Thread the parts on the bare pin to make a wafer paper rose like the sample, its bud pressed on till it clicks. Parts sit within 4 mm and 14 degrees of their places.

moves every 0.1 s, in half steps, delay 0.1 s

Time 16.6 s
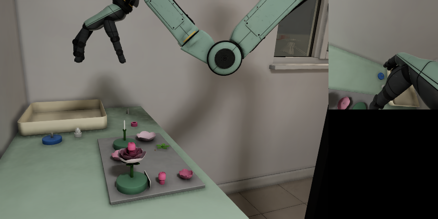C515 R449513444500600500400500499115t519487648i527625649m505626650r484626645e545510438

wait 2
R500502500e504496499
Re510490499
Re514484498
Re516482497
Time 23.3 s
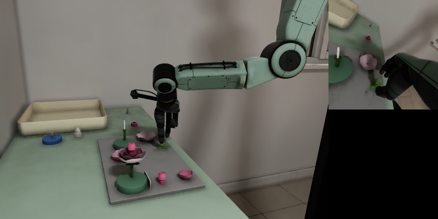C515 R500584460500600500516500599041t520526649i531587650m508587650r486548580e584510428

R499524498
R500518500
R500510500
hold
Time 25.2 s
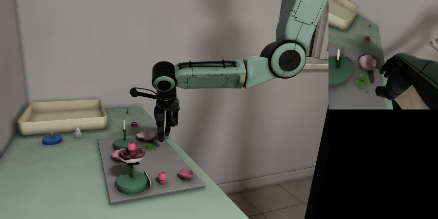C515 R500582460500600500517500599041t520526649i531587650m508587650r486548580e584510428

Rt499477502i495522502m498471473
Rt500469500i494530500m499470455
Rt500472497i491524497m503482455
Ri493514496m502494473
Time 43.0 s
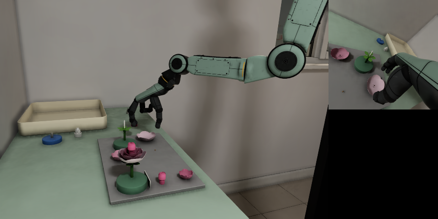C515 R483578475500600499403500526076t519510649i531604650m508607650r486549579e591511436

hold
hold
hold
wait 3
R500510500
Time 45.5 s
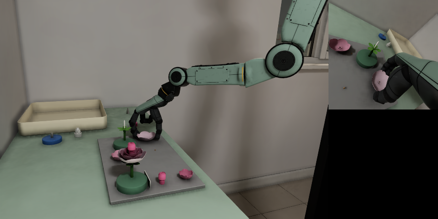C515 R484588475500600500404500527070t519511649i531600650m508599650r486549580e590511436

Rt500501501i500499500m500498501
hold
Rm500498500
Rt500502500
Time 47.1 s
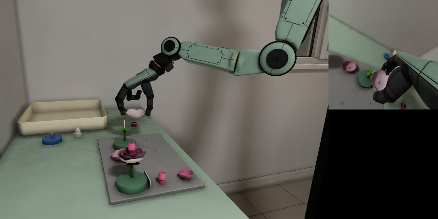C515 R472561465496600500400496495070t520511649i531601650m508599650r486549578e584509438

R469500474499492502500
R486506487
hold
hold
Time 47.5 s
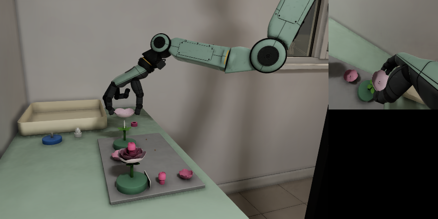C515 R465559458495600499401495486070t520511649i531601650m508599650r486549578e578508439

hold
hold
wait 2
R501502498501500498500
R501506498503500497500
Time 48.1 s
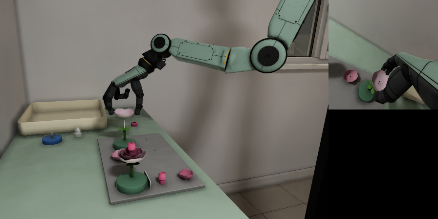C515 R465559458495600499401494486070t520511649i531601650m508599650r486549578e578508439

R499508498501500498500
R500510500
R500510500
R500512500
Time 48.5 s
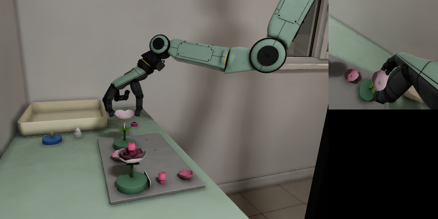C515 R465561457496600500401496486070t520511649i531601650m508599650r486549578e578508438

R500512500
R500512500
R500514500
R500516500
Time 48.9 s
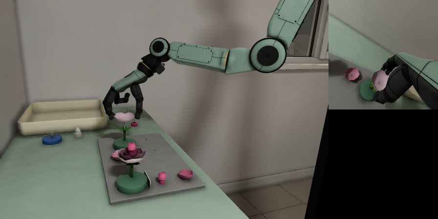C515 R465563458496600500401496486070t520511649i531601650m508599650r486549578e578508438

R500514500
R500512500
R502514499
R502514499
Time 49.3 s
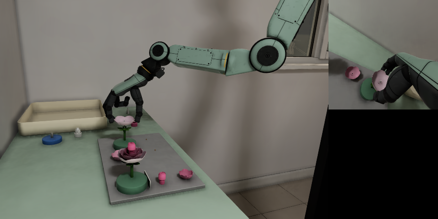C515 R465567458496600500401496486070t520511649i531601650m508599650r486549578e577508438

R500510500
Ri500499500
hold
hold
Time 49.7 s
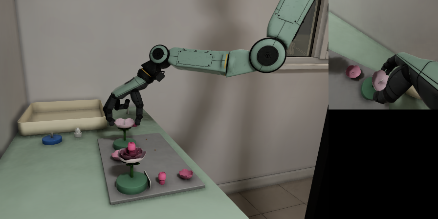C515 R465569458496600500401496486070t520511649i531601650m508599650r486549578e577508438

Rt500501500m500499500
Rt501500500i500501500m500500501
Rt500499500m500501500
Ri500501500
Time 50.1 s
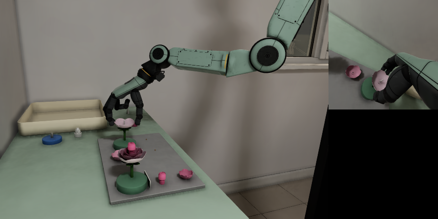C515 R465569458496600500401496486070t520511649i531601650m508599650r486549578e578508438

Rt500498500i500502500m500501499
Rt500498500m500502500
Rt500495500i500505500m500506500
Rt500496500m500506500r500500501
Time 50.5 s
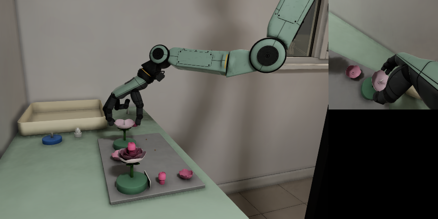C515 R465569458496600500401496486075t520509649i531603650m508602650r486549578e578508438

hold
Rm500502500r500500501
Rr500500501
hold
R500494500
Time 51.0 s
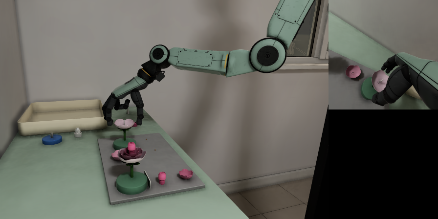C515 R465569458496600500401496486083t520505649i531607650m508607650r486548579e578508438

R500482500
R500474500
R500468500
R500474500
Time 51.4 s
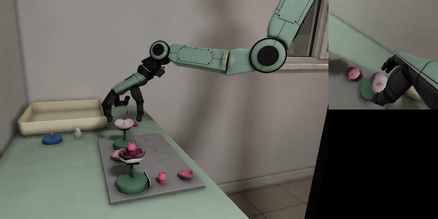C515 R465565458496600500401496486083t520505649i531607650m508607650r486548580e578508438

hold
hold
hold
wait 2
R500496479500502500500t500503500i500498500m500496500
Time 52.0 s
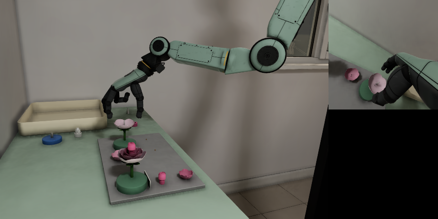C515 R465562458496600500401496486083t520505649i531607650m508607650r486548580e578508438

R500492458500506500500t500506500i500494500m500495500
R502490435501512498500t500504500i500496500m500495500
R503494416501516498500t500504500i500496500m500495500
R503518412499520498500t500504500i500496500m500495500
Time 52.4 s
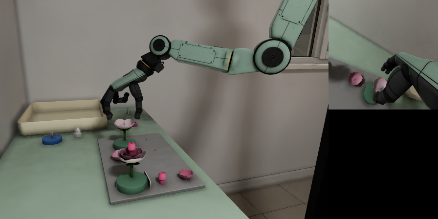C515 R465561449497600500400497491074t520509649i531602650m508602650r486548580e580509435

R502544420497522497500i500496500
R499566448497520497500t500499500i500500499m500499500
R499576475499516498500t500506500i500497500m500496500r500500499
R500564494500510500500t500501500i500499500m500499500r500500501
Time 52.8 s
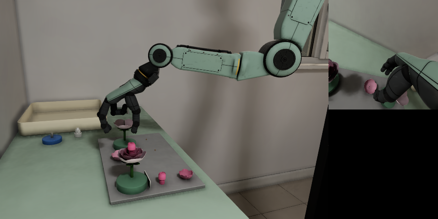C515 R466569433500600500400500507067t520512649i531599650m508598650r486548580e582509430

R502544499t500503500i500498500m500499500r501500500
R502522499t499499500i500501500m500502500r500500501
R500506500
hold
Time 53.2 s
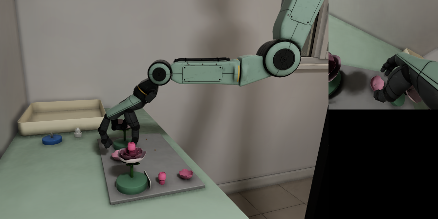C515 R466580432500600500401500511063t520515649i531597650m508597650r487548580e581509429

R501500502500502500500
hold
R500500500
hold
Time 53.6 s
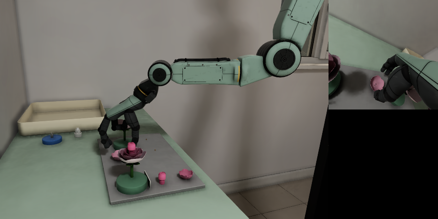C515 R466580432500600500401500512064t519515649i531598650m508598650r486548580e582509429

hold
R500510500
R500520500
R500526500
R500528500
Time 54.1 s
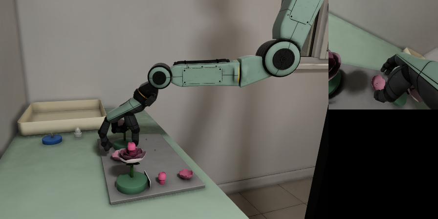C515 R466583432500600500401500512064t519515649i531598650m508598650r486548580e581509429

R500524500
R500518500i500499500
hold
R500502500
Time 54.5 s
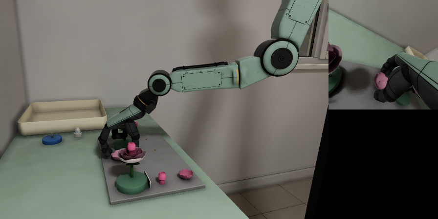C515 R466587432500600500401500512064t519514649i531598650m508598650r486548580e580509429

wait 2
Rt500501500i500498500m500498500
Rt500505500i500495500m500495500
Ri500495500
Rt500505500i500495500m500495500
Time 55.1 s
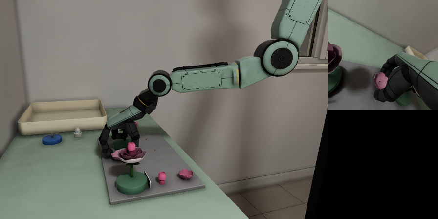C515 R466588432500600500401500512058t519517649i531594650m508594650r486548580e580509429

Rt500504500i500496500m500496500
Rt500500499i500499500m501500500r500500499
Ri500501500m500501500
Rr500500498
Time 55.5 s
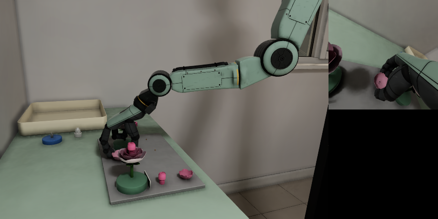C515 R466588432500600500401500512054t519518649i531592650m508592650r486549580e580509429

Rt500502500i500499500m500499500
hold
Rr500500499
R500498500
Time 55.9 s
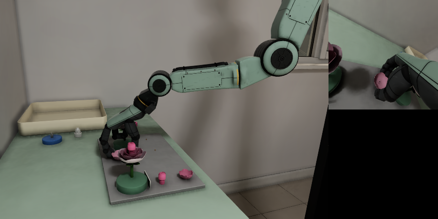C515 R466588432500600500401500512054t519519648i531592650m508592650r486549578e580509429

R500492500
R500484500
R500470500500502500500
R500458500500504500500
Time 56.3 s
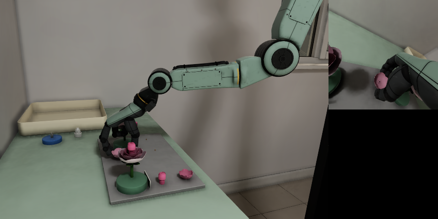C515 R466585432500600500401500512054t519519648i531592650m508592650r486549577e580509429

R500440500502508499500
R499424504501514498500
R500418521501518498500
R499422538503520497500
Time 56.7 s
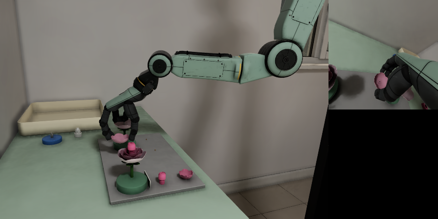C515 R466570433500600500402500520054t519519648i531592650m508592650r486549577e582509429

R497438561503522495500
R494454579503522495500
R495472583503518497500
R497486574502512499500
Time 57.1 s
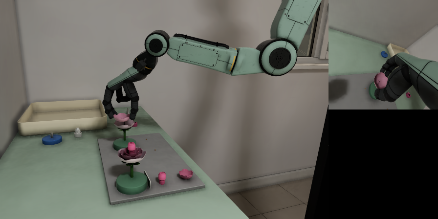C515 R465557449502600502407501537054t519519648i531592650m508592650r486549577e578508431

R499502552502508499500
R499510532
R500508513
hold
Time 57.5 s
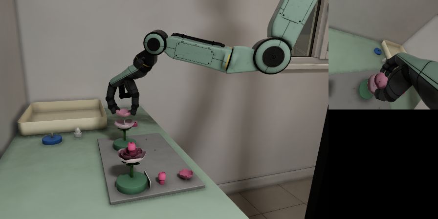C515 R465558457503600502408502540054t519519648i531592650m508592650r486549577e577508433

R500500500
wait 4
R500506500
R500510500502500499500
R500512500
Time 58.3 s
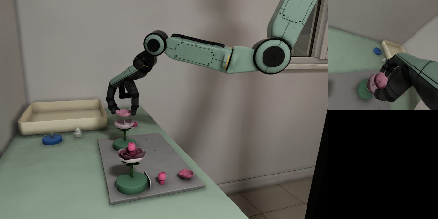C515 R465559457503600503408501540054t519519648i531592650m508592650r486549577e577508433

R500510500
R500510500
R500510500t501501500
R500512500
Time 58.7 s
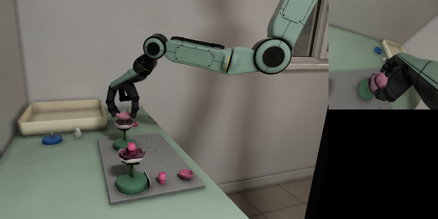C515 R465562457503600504408501540054t519519648i531592650m508592650r486549577e577508433

R500512500
R500512500
R500512500t500502500
R500508500
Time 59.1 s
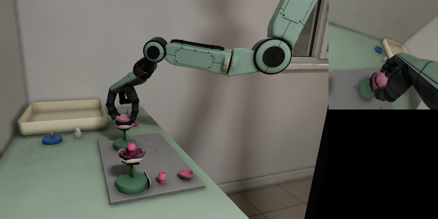C515 R465564457503600504408501540054t520518648i531592650m508591650r486549577e577508433

R500504500
hold
hold
hold
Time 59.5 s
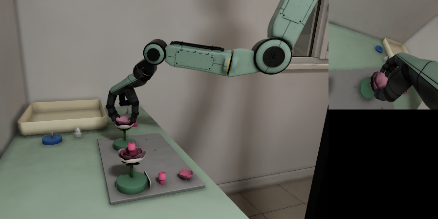C515 R465565457503600504408501540054t520519649i531592650m508592650r486549577e577508433

Rt500501500
Rt500501500i500499500
Rt500499500i500501500m500501500
hold
Rt500498500i500502500m500502500
Rt500498500i500502500m500502500
Rt500497500i500504500m500504500
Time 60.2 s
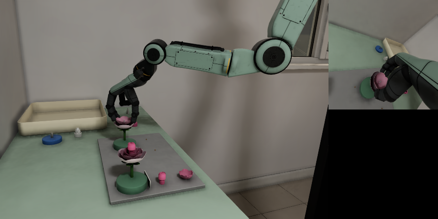C515 R465565457503600504408501540056t520517649i531593650m508593650r486549577e577508433

Rt500498500i500504500m500504500r500500501
Rr500500502
Ri500501500
hold
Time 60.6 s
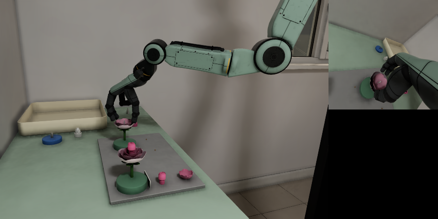C515 R465565457503600504408501540063t520515649i531597650m508597650r486548579e577508433

hold
R500496500
R500490500
R500484500
R500482500
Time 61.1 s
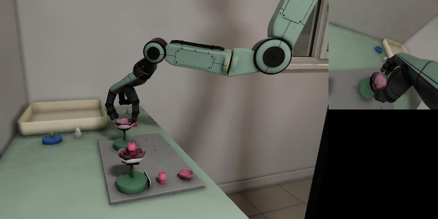C515 R465564457503600504408501540063t520515649i531597650m508597650r486549579e577508433

R500486500
hold
hold
hold
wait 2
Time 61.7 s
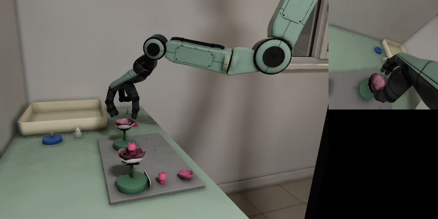C515 R465562457503600504408501540063t520515649i531597650m508597650r486549579e577508433

R505482496t500504500i500496500m500496500
R511468488500502500500t500505500i500495500m500495500
R531472470498506501500t500505500i500495500m500495500
R550488450498508501500t500504500i500495500m500495500
